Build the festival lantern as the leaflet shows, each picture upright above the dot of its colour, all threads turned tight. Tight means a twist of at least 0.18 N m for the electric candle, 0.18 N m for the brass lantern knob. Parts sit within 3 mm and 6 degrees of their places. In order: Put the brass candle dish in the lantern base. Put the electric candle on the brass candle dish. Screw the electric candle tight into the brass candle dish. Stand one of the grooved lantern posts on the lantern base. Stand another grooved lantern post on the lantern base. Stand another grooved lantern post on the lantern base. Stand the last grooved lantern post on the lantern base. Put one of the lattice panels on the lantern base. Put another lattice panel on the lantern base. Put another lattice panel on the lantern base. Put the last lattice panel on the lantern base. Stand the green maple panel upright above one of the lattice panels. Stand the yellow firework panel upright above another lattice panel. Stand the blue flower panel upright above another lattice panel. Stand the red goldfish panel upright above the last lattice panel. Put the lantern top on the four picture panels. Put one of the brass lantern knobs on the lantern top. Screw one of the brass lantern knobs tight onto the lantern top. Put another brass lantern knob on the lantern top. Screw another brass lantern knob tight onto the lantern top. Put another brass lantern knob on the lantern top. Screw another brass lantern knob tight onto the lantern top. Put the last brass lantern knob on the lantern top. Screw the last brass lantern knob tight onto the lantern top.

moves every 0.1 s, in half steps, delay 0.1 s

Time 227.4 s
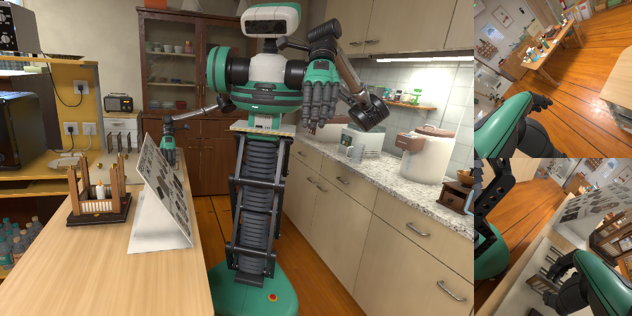C519 R421622570498600501524501403020t515529624i523564626m506564625r490540566l479539560e488546613 L542528404500600499524501597096t515512623i521394624m504394625r487393622l472396602e607530462

Ri500494500m500495500
Rt500504500i500494500m500495500
Rt500504500i500494500m500495500
Rt500504500i500493500m500495500
Rt500504500m500495500
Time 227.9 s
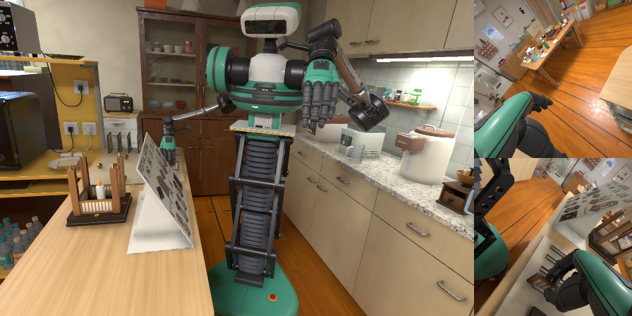C519 R420622571498600501523501403006t515535624i524556626m506557626r490540566l479539560e488546613 L541528404500600499524501597096t515512623i521394624m504394625r487393622l472396602e607530462

Rt500501500i500497499m500499500
Rt501506498i499496498m500498498r500500499l500500499
Rt501511496i499494497m500497497r500500497l500500497
R500496500t502515494i499495497m500495497l501500497
R498472501i499496498m500497499r500500497
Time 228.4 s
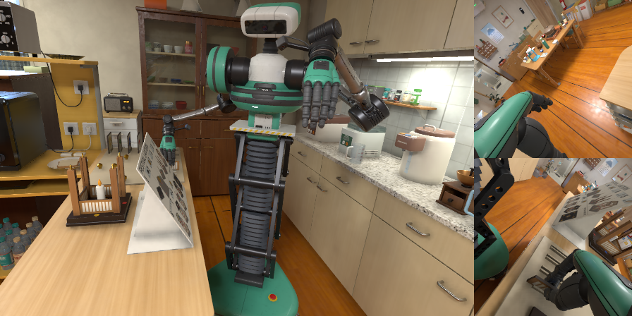C519 R420622571498600501523501403001t515536625i524551626m506553624r490540565l479539558e488546613 L541528404500600499524501597096t515512623i521394624m504394625r487393622l472396602e607530462

R498446501t502514495i498496498r500500497l501501497e501468519
R498438501t501513496i498496498e500464522
R500446500t502513496i499497498m499495497r500500497l500500498e501472516
R500468500t503513496i500497498r500501497l500500498
hold
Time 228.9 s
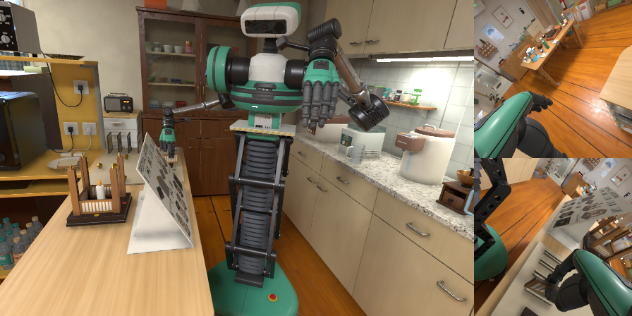C519 R420611571498600501523501403000t514536624i523550626m507553625r490540560l479540554e489540616 L541528404500600499524501597096t515512623i521394624m504394625r487393622l472396602e607530462

hold
Rr500501498l500501498
hold
B497499506
Rr499501499l500501499 B491497517
B485494530
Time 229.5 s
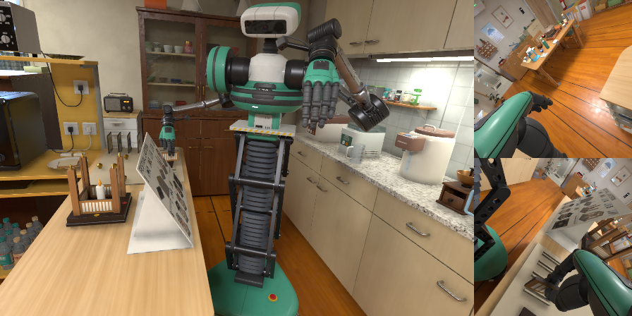C519 R420609570499600501524501403000t514536624i524550625m506553624r490541557l478541551e488540617 L542528404500600500523501597096t515512623i521394624m504394625r487393622l472396602e607530463

B479491542
B473488553
B468486563
B465484570
B463483576
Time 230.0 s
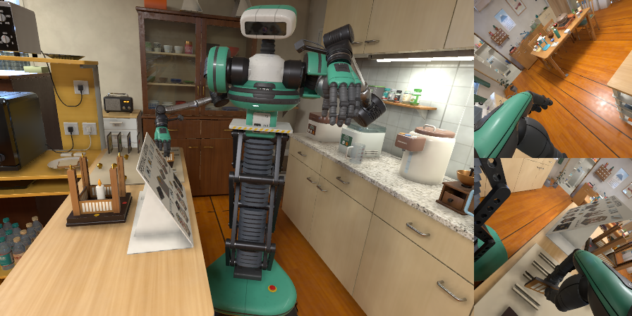C519 R414609564498600501541501409000t514536624i524550625m506553624r490542556l478542551e470540622 L565528422500600499505501600096t515512623i521394624m504394625r487393622l472396602e618530496

B461482580
B460481583
B459481582
Rt504513496r500501499 B460482579
B463483574
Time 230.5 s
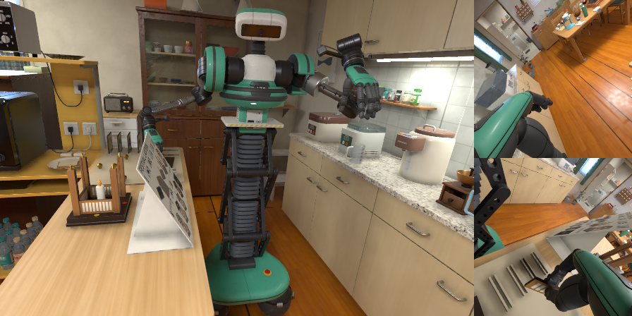C519 R408609552498600500563501422000t514536624i524550625m506553624r490542556l478542551e449540623 L589528454500600499479501598096t515512623i521394624m504394625r487393622l472396602e623530534

B467485568
B471487560
B475490549
B481492538
B487495525
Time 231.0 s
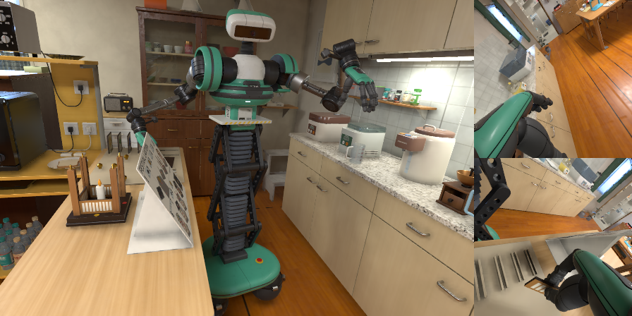C519 R404609541499600500579501439000t514536624i524550625m506553624r490543556l478542551e429540619 L603527487500600499458501591096t515512623i521394624m504394625r487393622l472396602e618530573

B494497513
hold
hold
hold
hold
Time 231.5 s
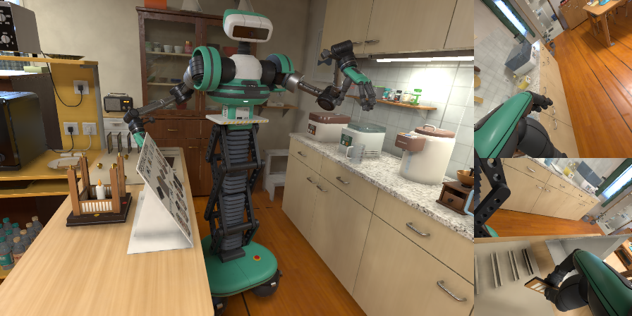C519 R404609538498600500582501443000t514536624i524550625m506553624r490543556l478542551e425540618 L606528493500600499453501588096t515512623i521394624m504394625r487393622l472396602e616530580

hold
hold
hold
hold
R496476486500496500500e501516490
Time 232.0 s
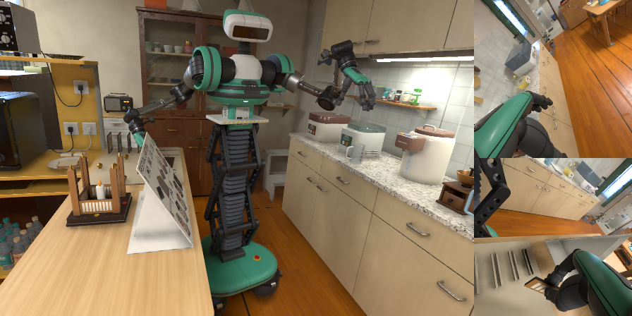C519 R404609538499600500582501443000t514536624i524550625m506553624r490543556l478542551e425540618 L605527493500600499453501588096t515512623i521394624m504394625r487393622l472396602e616530580

R487452473500492500500t505514496e497532478
R474434455499486498500e482546452
R464430440499480498500e456540433
R457426428499478498500e430514424
R457426425500478500500e417492423
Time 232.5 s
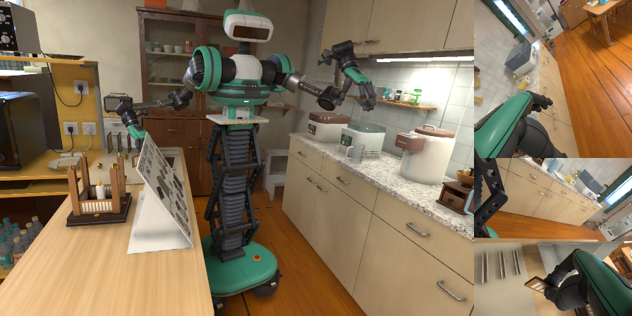C519 R400597530499600499587500450000t515536624i524550626m506553624r490543556l478542551e421547610 L606527493500600499453501588096t515512623i521394624m504394625r487393622l472396602e616530580

R461424423500476500500
R465428422499476498500
R473430417499474498500
R483436410499474498500
R498446403499472498500
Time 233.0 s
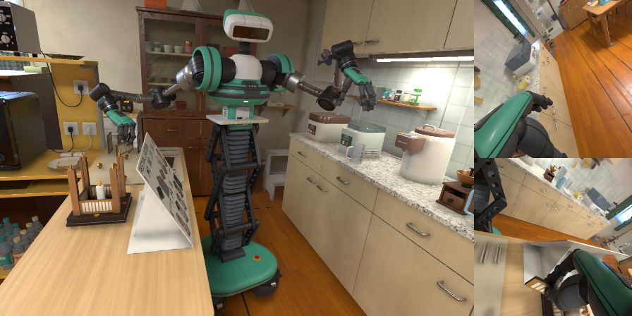C519 R390579510501600498595499470000t515536624i524550626m506553624r490543556l478542551e401543588 L605528493500600499453501588096t515512623i521394624m504394625r487393622l472396602e616530580

R510456400499470498500
R520464397500470500500
R528468397500470500500e474448392
R533474398499472498500e482440394
R532482407499474498500e494446401
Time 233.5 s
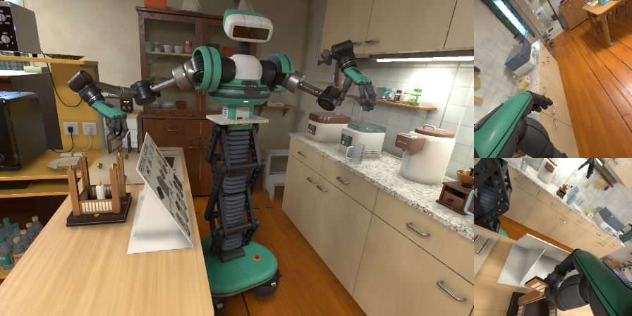C519 R393568485503600499600497496000t515536624i524550626m506553624r490543556l478542551e391534560 L605528493500600499453501588096t515512623i521394624m504394625r487393622l472396602e616530580

R521504438497482499500e502468434
R510526472
R502524496
R499510503
hold
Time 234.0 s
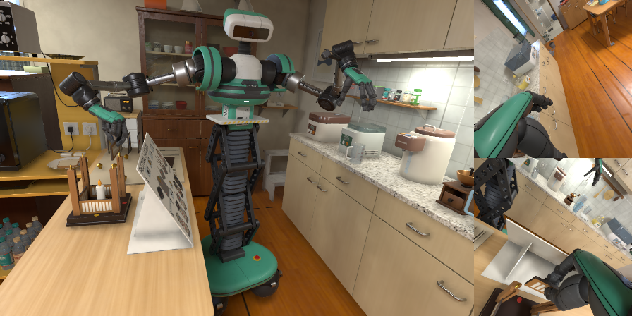C519 R398569471503600500600497509000t515536624i524550626m506553624r490543556l478542551e391526545 L606528493500600500453501588096t515512623i521394624m504394625r487393622l472396602e616530580

hold
R502508499499496503500
R501518502501494504500
R501522502
R501520502
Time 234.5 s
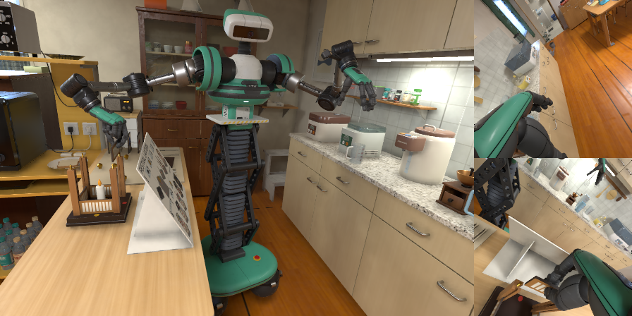C519 R398571471502600499599498511000t515536624i524550626m506553624r490543556l478542551e391526546 L606528493500600500453501588096t515512623i521394624m504394625r487393622l472396602e616530580

R500518500
R500520500
R500520500
R500518500
R500510500
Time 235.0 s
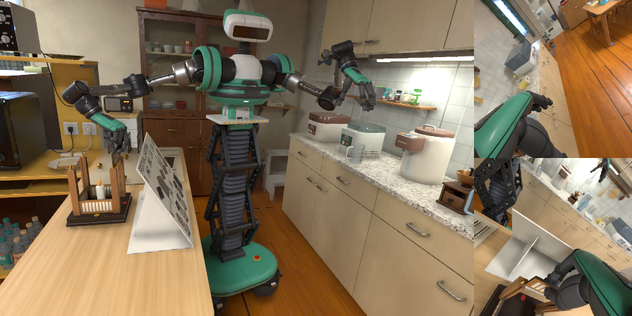C519 R398576471501600499599499511000t515536624i524550626m506553624r490543556l478542551e391527545 L606528493500600499453501588096t515512623i521394624m504394625r487393622l472396602e616530580

hold
hold
R498522501500498500500
R498544501501496502500e501496494
R500556500501494502500
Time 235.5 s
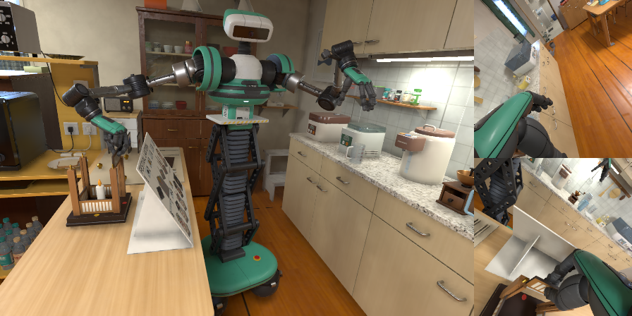C519 R398579471501600499599499512000t515536624i524550626m506553624r490543556l478542551e392528545 L606528493500600499453501588096t515512623i521394624m504394625r487393622l472396602e616530580

R500558500498494501500
R500558500498494501500
R499558503500494500500t503514495i499497498
R500558500500494500500e508502480
R500558500499494503500
